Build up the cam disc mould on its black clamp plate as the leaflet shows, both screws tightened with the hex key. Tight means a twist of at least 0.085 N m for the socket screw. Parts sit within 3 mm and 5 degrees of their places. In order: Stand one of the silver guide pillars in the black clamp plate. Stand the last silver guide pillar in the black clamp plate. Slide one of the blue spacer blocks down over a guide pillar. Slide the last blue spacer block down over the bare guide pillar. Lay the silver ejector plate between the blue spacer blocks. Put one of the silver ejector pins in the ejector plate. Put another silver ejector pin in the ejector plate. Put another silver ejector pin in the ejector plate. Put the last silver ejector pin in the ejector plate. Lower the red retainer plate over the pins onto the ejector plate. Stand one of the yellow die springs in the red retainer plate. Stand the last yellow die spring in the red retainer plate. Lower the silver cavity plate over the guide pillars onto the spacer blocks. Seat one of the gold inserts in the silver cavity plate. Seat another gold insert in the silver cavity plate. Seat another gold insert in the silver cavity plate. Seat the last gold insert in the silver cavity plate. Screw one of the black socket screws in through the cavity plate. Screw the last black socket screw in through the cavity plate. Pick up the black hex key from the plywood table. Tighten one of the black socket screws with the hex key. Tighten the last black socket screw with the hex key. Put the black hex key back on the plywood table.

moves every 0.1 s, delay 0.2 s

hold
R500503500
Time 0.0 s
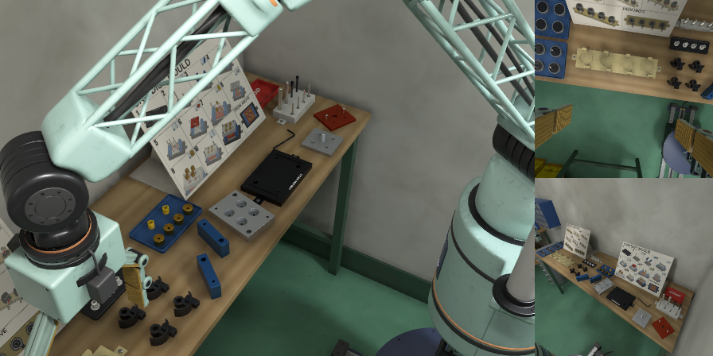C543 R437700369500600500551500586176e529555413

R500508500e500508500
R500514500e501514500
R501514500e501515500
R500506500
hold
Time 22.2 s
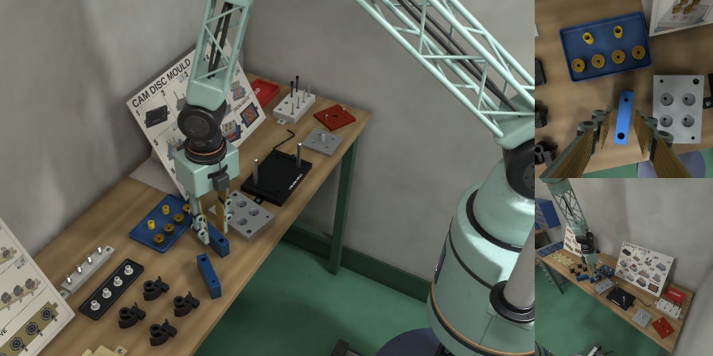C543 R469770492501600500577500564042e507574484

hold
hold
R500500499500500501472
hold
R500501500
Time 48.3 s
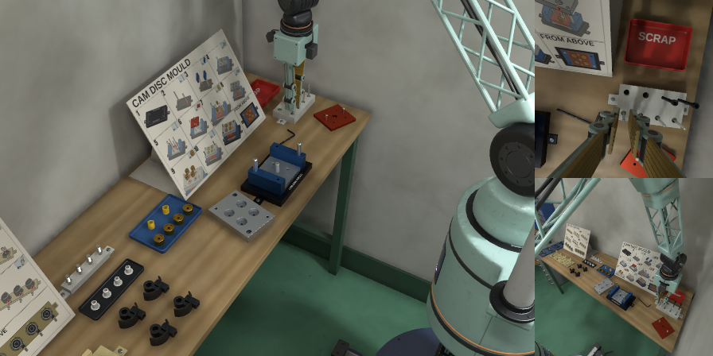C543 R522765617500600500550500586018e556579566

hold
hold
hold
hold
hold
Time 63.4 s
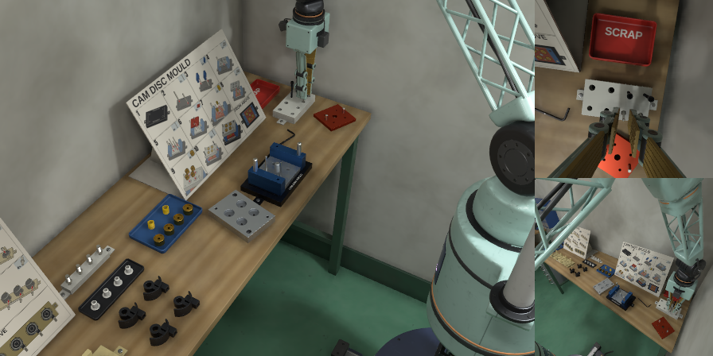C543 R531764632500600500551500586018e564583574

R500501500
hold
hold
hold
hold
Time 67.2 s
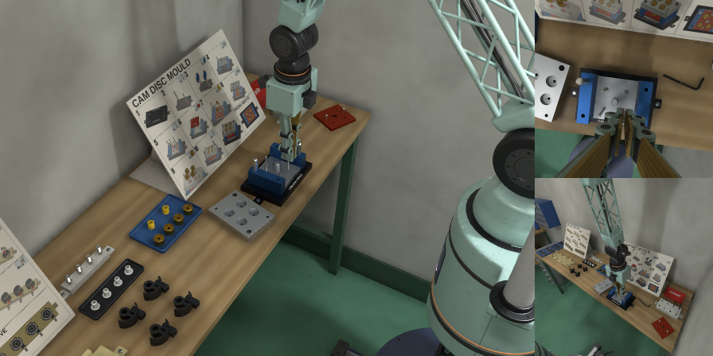C543 R516759552500600500551500586003e542561531

R500501500500500500508
R500501500
hold
hold
hold
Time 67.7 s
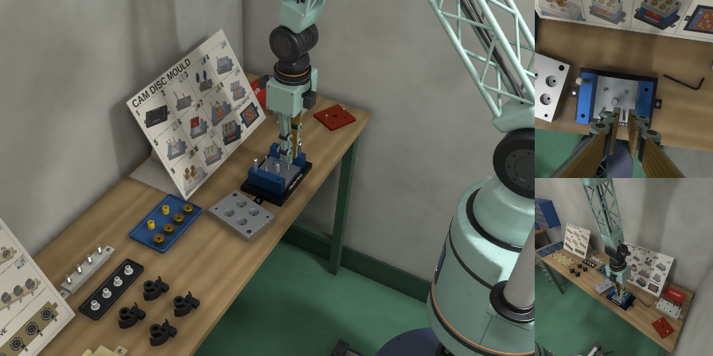C543 R516759552500600500551500586014e542561531

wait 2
R500491500
R500481501500500500504
R501467503
R502461509
R505467525
R508480542
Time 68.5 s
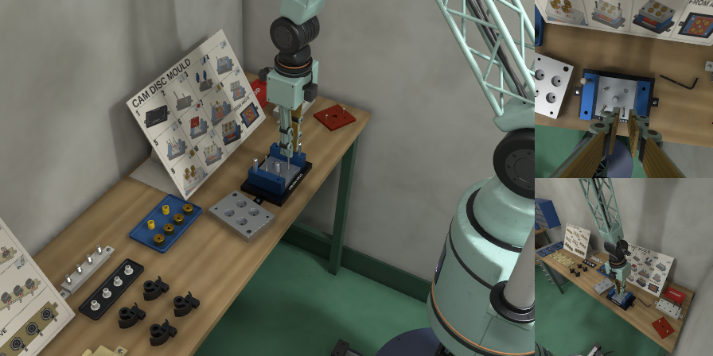C543 R516752553500600500551500586018e547556527

R511494555
R512501560
R513506563
R513508563
R513509561
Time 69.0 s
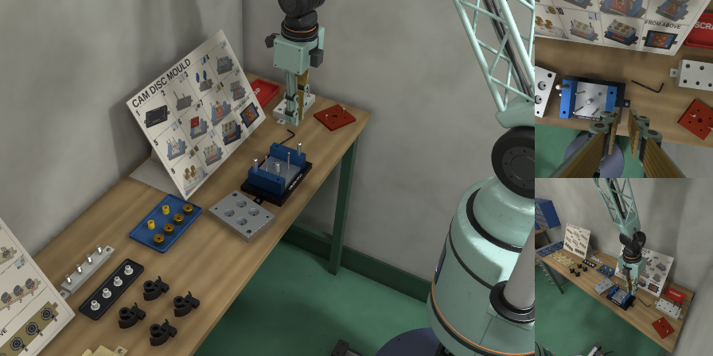C543 R522743577500600499551501586018e560555539

R513510561
R513511562
R513512562
R513512561
R513513560
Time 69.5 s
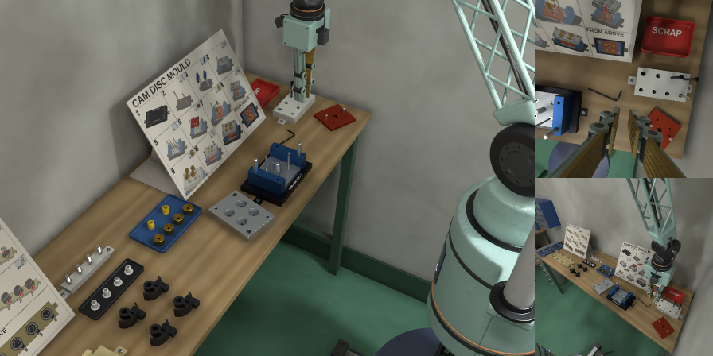C543 R528747606500600498551502586018e564563554

R513513557
R511513550
R507512534
R504512518
R501508506
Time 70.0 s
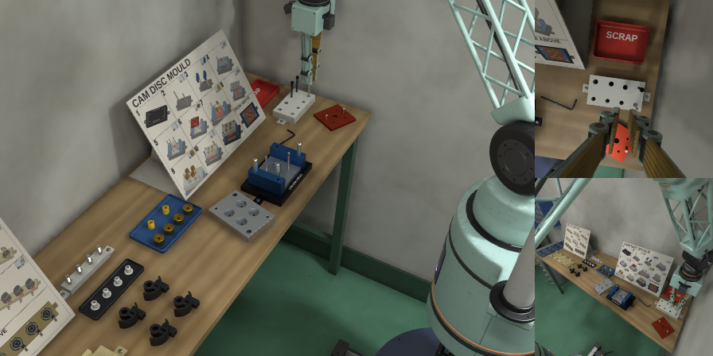C543 R535753637500600497551502586018e570579573

hold
hold
hold
R500509500
R500518500
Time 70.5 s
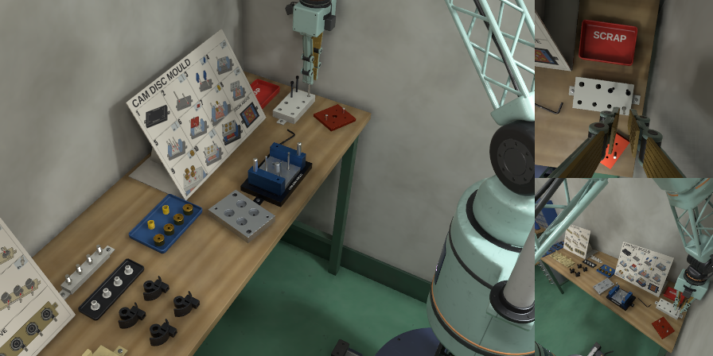C543 R536756640500600500551500586018e569580574

R499522500
R499518500
R500511500
hold
hold
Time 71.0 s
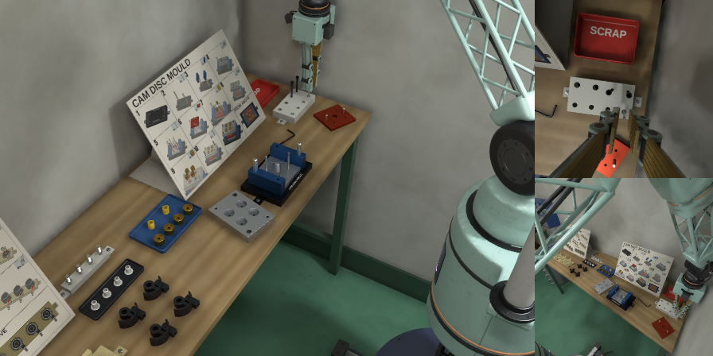C543 R535764640500600500551500586018e567585578

R500499500500500500482
hold
R500501500
hold
hold
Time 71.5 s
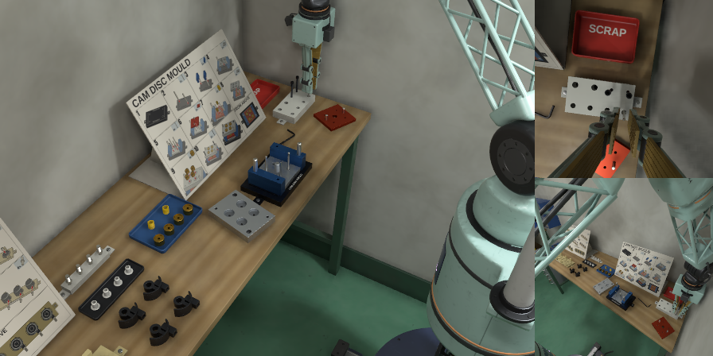C543 R536765640500600500551500586008e567585578

hold
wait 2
R500490500
R499478499
R497459492
R495450483500500500500
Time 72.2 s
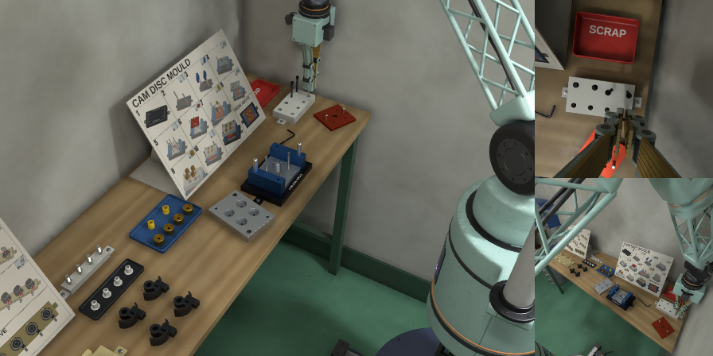C543 R535760640500600500551500586003e568582576

R490450467
R485460454
R480473443
R479481439
R479489437
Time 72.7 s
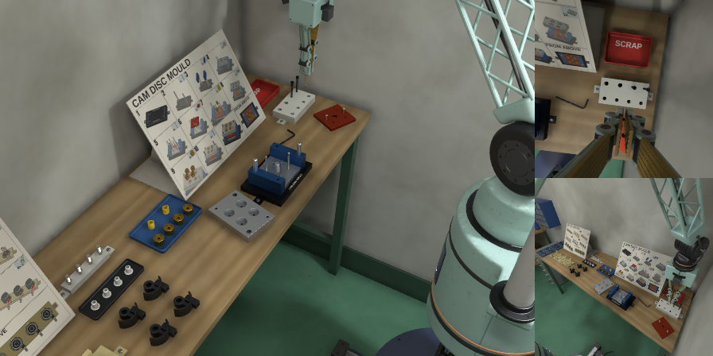C543 R529738621499600502551498586003e569562556

R479495435
R479501435
R479506435
R479511437
R479516438
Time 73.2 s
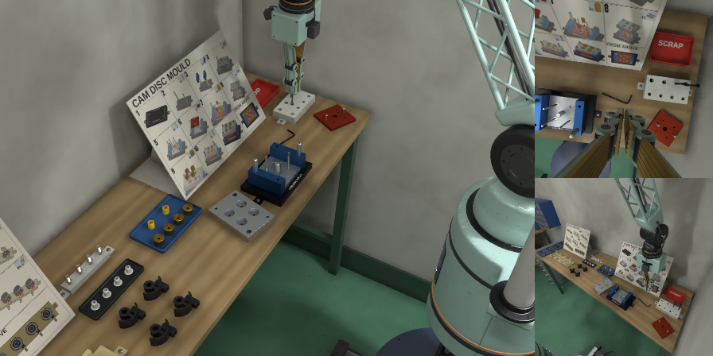C543 R517736588500600503551498586003e560553537

R480525440
R482532445
R487538461
R493537478
R498527491
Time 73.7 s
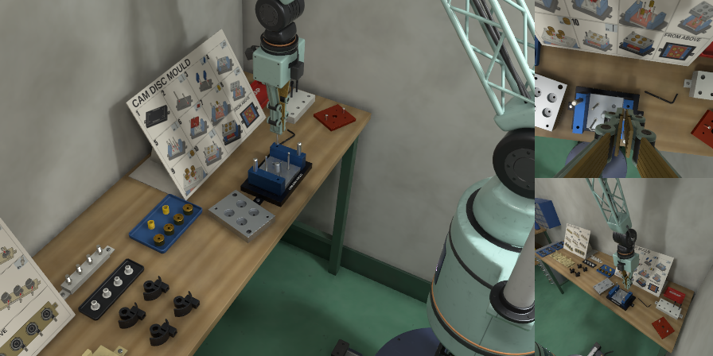C543 R507749560501600502551498586003e545557527

R500515497498500501500
hold
R500502500
hold
hold
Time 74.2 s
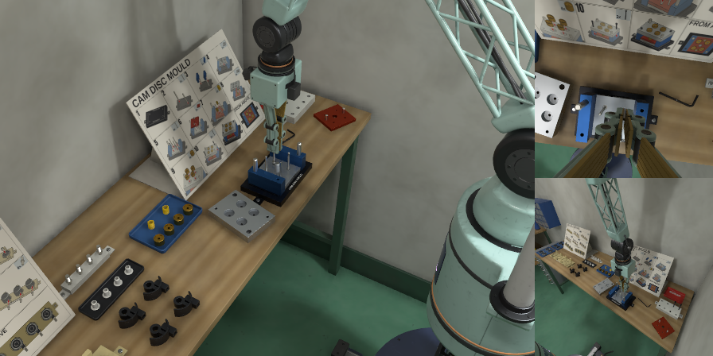C543 R507757558500600500551500586003e540562531

R500503500
R500504500
R500505500
R501504500
R500503500
hold
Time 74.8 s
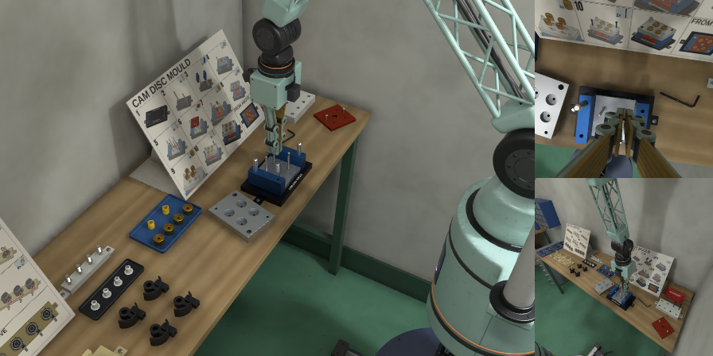C543 R507758558500600500551500586003e539563531

hold
hold
R500501500500500500510
R500501500500500500508
R500501500
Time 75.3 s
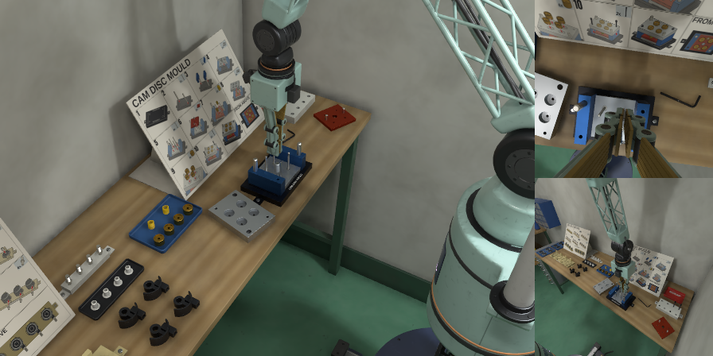C543 R507759558500600500551500586003e539564532

hold
hold
hold
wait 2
R500492500
R501483501500500500540
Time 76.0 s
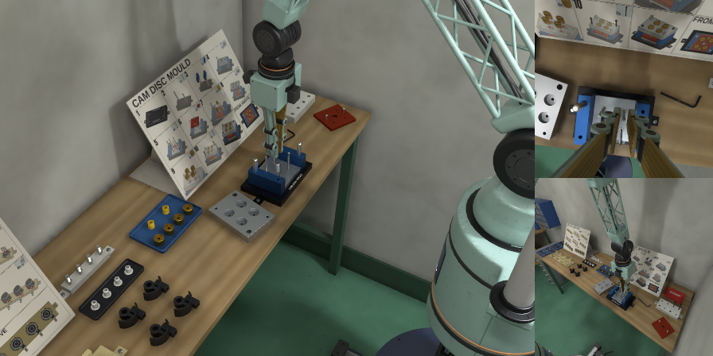C543 R507759558500600500551500586014e539564532

R505474505500502500540
R510472512500504500540
R520479526500506500540
R529490539500508500540
R535501548499509499540
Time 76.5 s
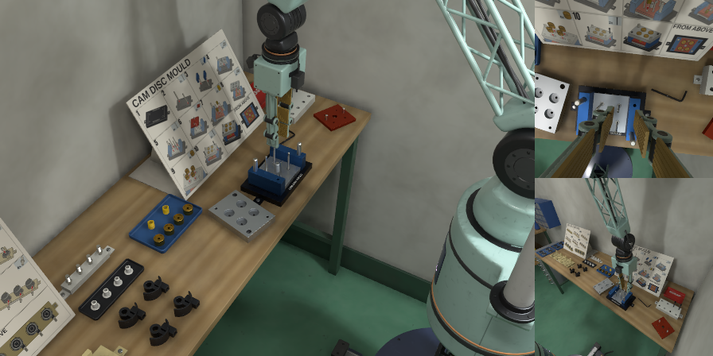C543 R510749561500600500554500584047e546557529

R537507549500510499540
R537511549501510499529
R537514548501510499500
R536516547501509499500
R536519547502509499500
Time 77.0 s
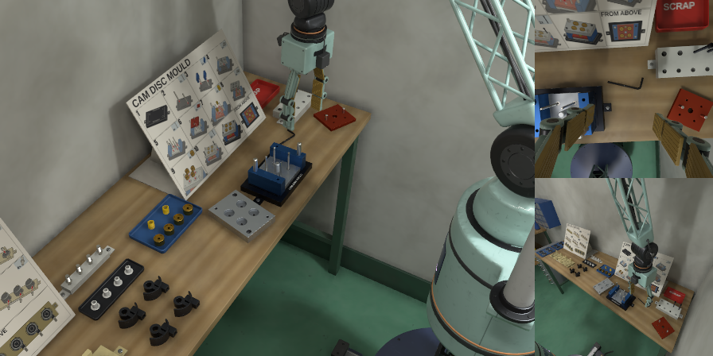C543 R530751588499600498569502572112e562560548

R536521547502509499500
R535522546502510499500
R533526543502509499500
R529528537502508499500
R519525526503506499500
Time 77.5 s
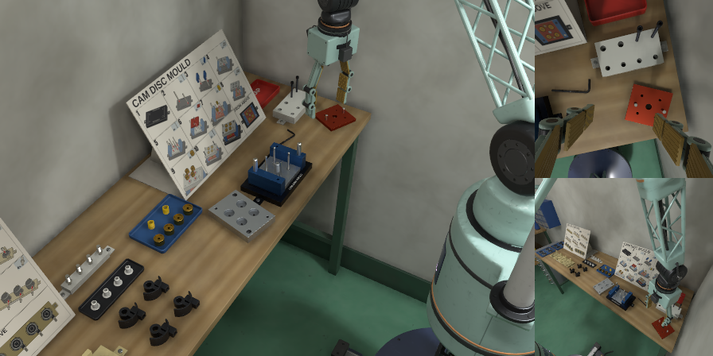C543 R547761609499600498579502561112e571568564

R510519513503504499500
R503511503
R501505501
hold
R500500500501500499500
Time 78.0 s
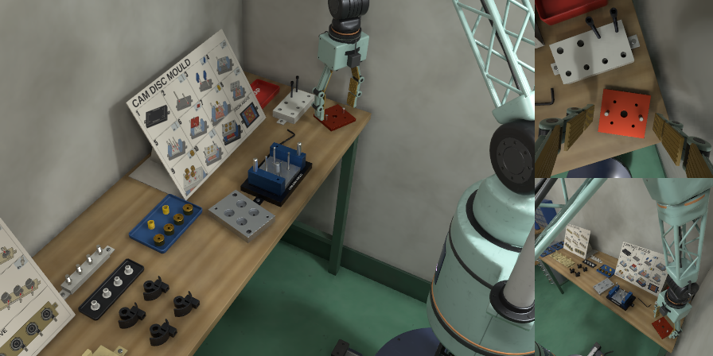C543 R555771619499600499584501555112e575578575

hold
hold
R499506500
R499511500
R500513500
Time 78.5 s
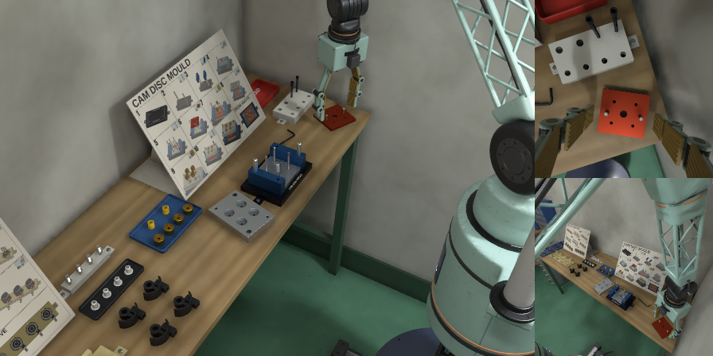C543 R555771619500600500584500555112e575578575

R500511500
R500506500
hold
hold
R500500500500500500474
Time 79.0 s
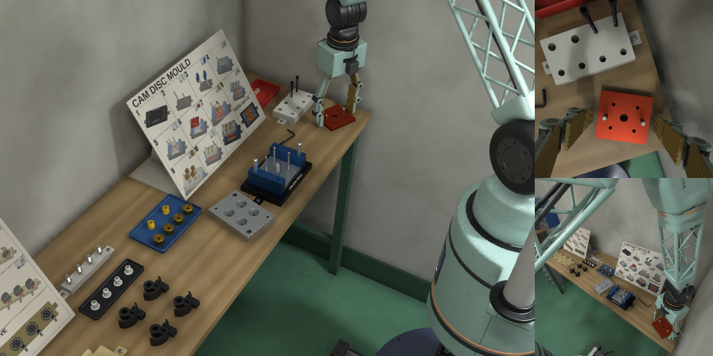C543 R555776619500600500584500555112e573582578

R500501500
hold
hold
hold
hold
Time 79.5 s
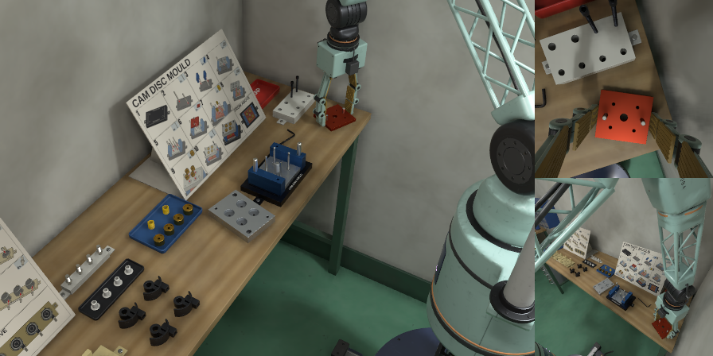C543 R555776619500600500584500555095e573582578

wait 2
R499492499500502500500
R498482497500505500500
R492468487500511500500
R485458477500516500500
R477457466500518500500
R474462460499519500500
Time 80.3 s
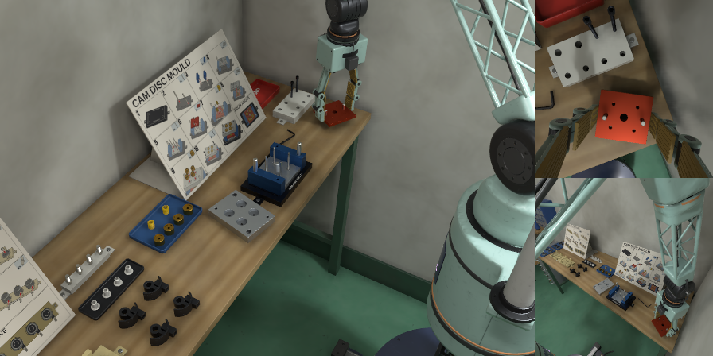C543 R552767615500600501590500544095e573572569

R471469456498519500500
R470471453497519500500
R468475452498519500500
R468479451498519500500
R467483450498519501500
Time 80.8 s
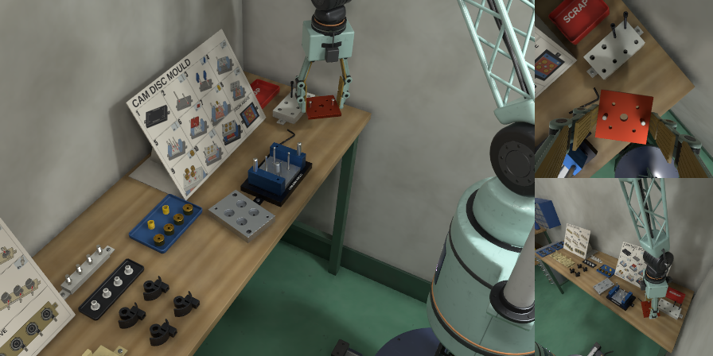C543 R539750596500600502599500514095e568559551

R467486449497519501500
R466490448497519501500
R466496448498519501500
R467506450498519501500
R471515455498518501500
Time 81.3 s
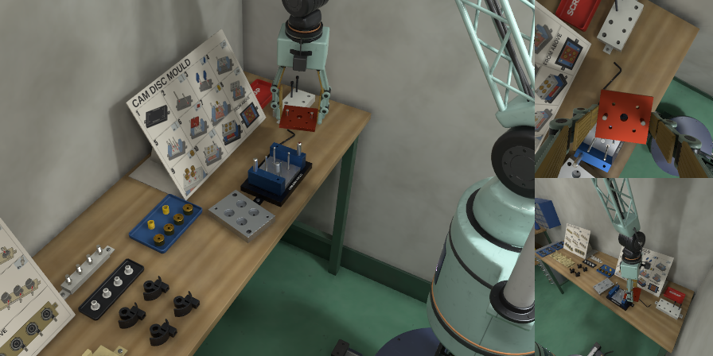C543 R522741569501600501598500478095e558551531

R480524469498514501500
R490527484498510502500
R497521495498505502500
R499512499
R500504500
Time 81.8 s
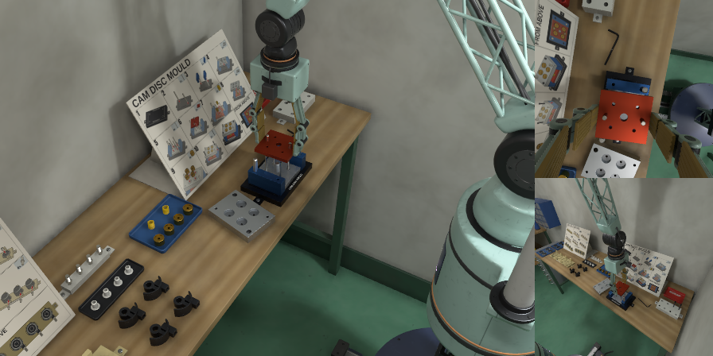C543 R509751550501600501587500450095e543557524

hold
hold
hold
R500501500
R500503500
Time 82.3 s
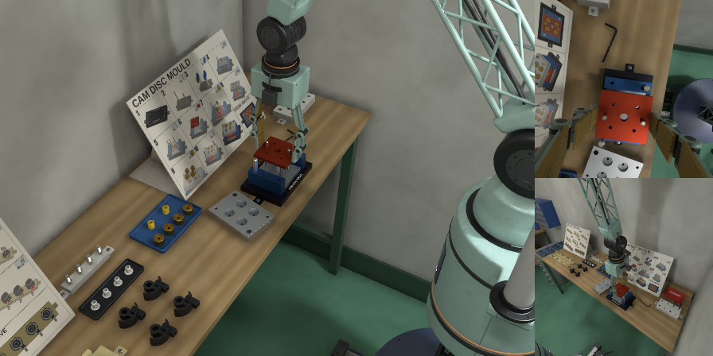C543 R509753550500600500587500450095e542558525

R500504500
R500503500
hold
hold
hold
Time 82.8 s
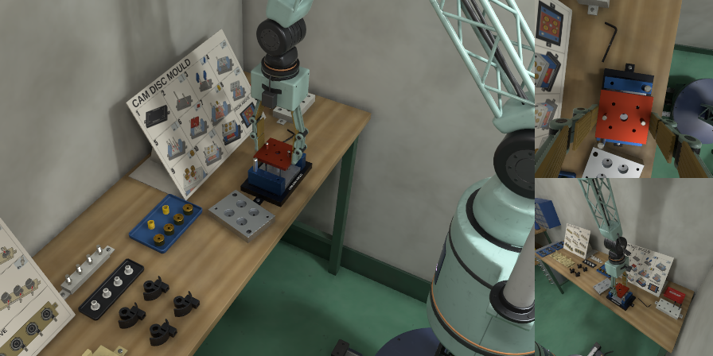C543 R509755550500600500587500450095e541559526

R500505500
R500512500499501500500
R500516500
R500516500
R499511500
R500507500
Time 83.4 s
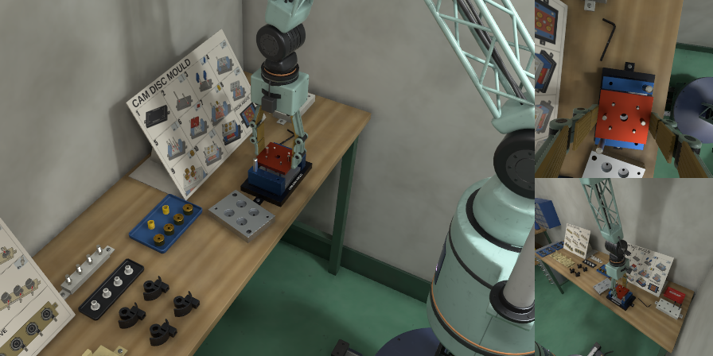C543 R509760550500600499586499449095e537564529

hold
hold
hold
R500506500
R499512500
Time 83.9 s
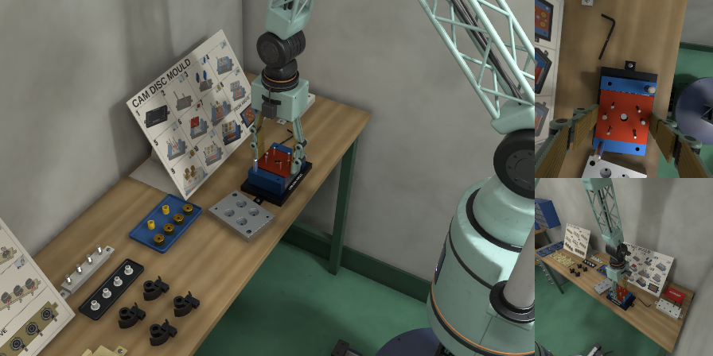C543 R509763550500600499586500449095e536565530

R499514500
R500511500500500500510
R500506500
R500502500
hold
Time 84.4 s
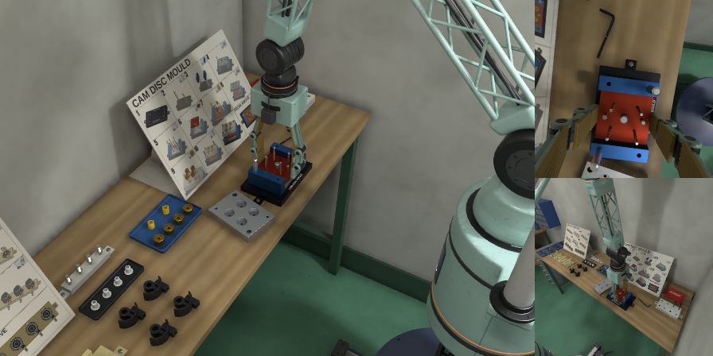C543 R509768550500600499586500449096e533569532

hold
hold
hold
R500490500
R500478500500499500460
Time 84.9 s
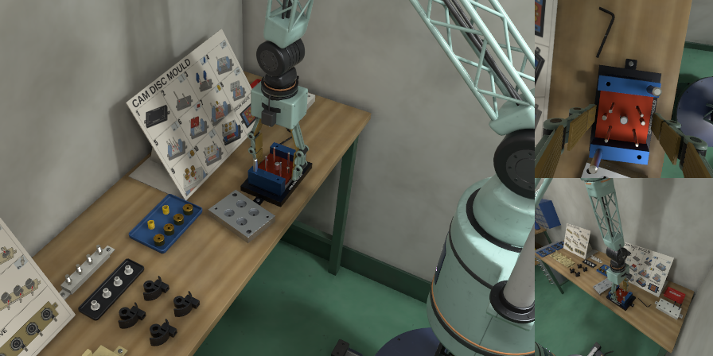C543 R509768550500600499586500449106e533570532

R500459499500491500460
R499447499500482500460
R494438497500477500460
R486440493500476499460
R471456486500476499460
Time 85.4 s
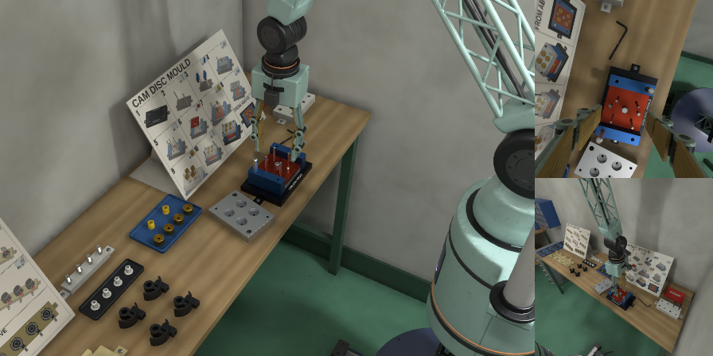C543 R508746550499600500595501469071e546553521

R458476480499476499464
R447497476499476499500
R442511473499476499500
R441521473499476500500
R443526473499475501500
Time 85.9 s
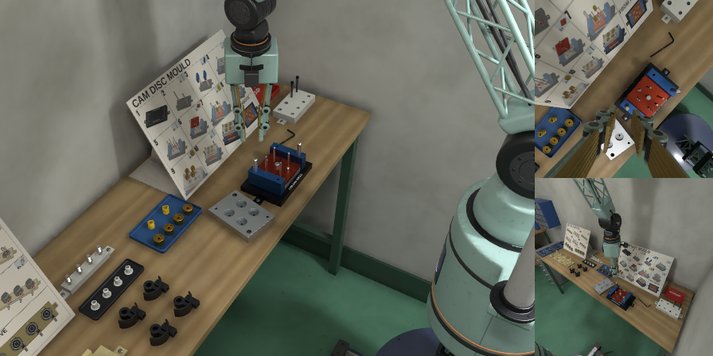C543 R489734541500600500600500508030e545549510

R445528473499475502500
R445530473500475503500
R446532475500475503500
R447533475499476503500
R449534475499476502500
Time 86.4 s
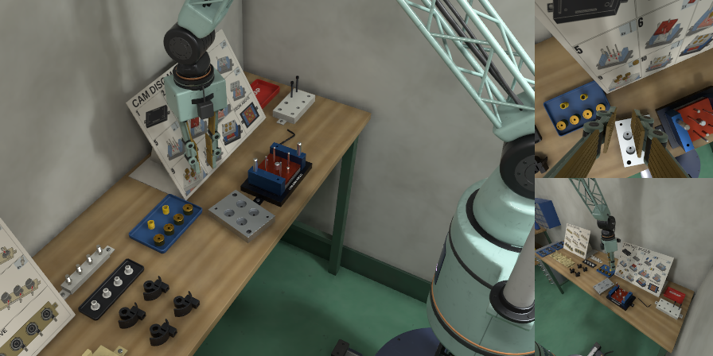C543 R456750526502600500584498555030e517568502

R454534477500478503500
R468530485500483503500
R485524493500490503500
R495514498
R499506498499499503500
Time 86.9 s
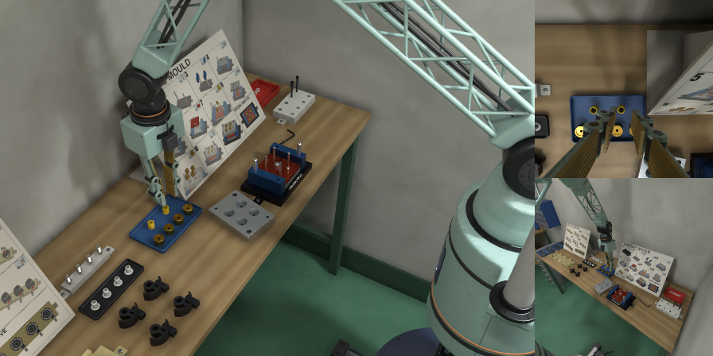C543 R437765518502600501561498579030e501585497

hold
hold
R500507500
R500514500
R500518500
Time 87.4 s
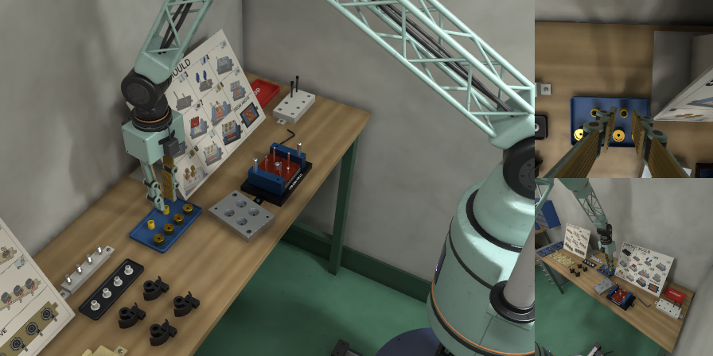C543 R437767517500600500560500580030e501585498

R500516500
R500509500
hold
R500499500
R500500500500500500479
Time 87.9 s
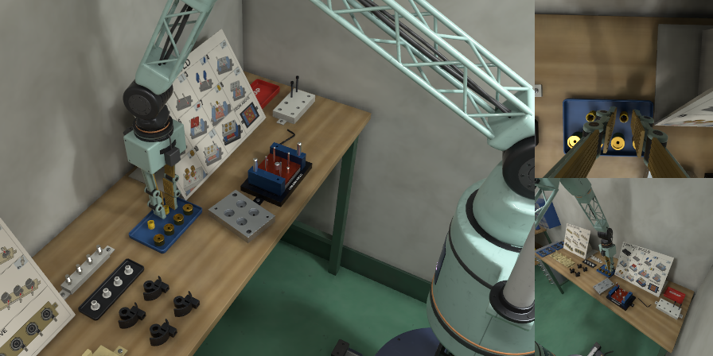C543 R437774517500600500560500580030e498590499

R500501500
hold
hold
hold
hold
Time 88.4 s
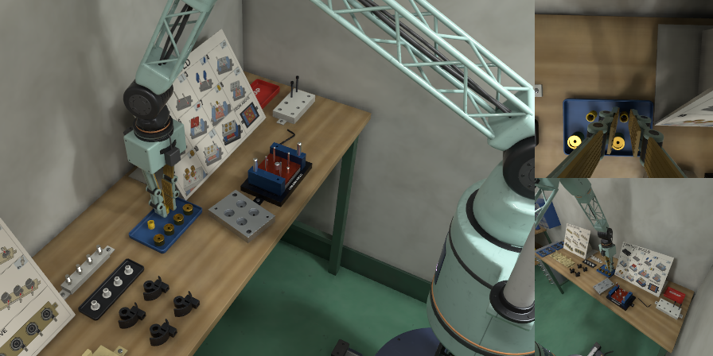C543 R437774517500600500560500580016e498590499

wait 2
R502493501500502500500
R507484503500505500500
R521475508500512500500
R536471513500518500500
R546469517500522500500
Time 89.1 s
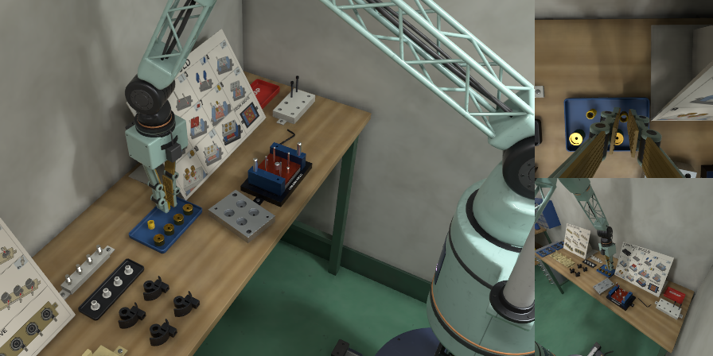C543 R441768519500600500567500574015e502584499

R550470519499523498500
R551472520499523497500
R551472519499523497500
R552472519500523497500
R552474520500524497500
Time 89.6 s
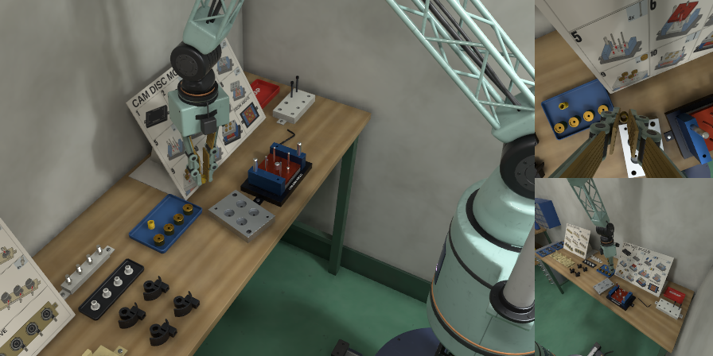C543 R464754527497600500590502544015e518568504

R553476520500524497500
R554477520499523497500
R555479520499523497500
R555484521500523497500
R552495519500522497500
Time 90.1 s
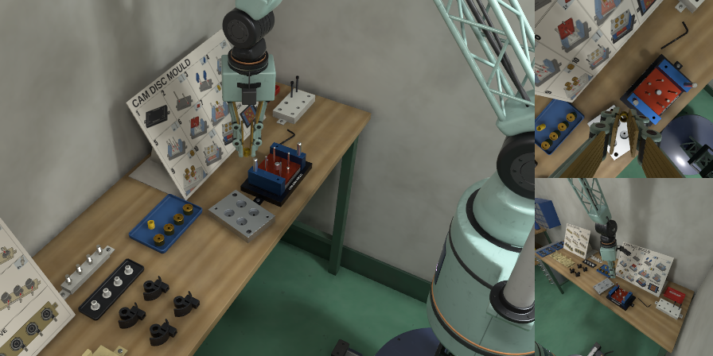C543 R495739538498600500600502498015e544550510

R546509517500521497500
R532530513500521498500
R518545508500521498500
R507547503501517498500
R502537500501512499500
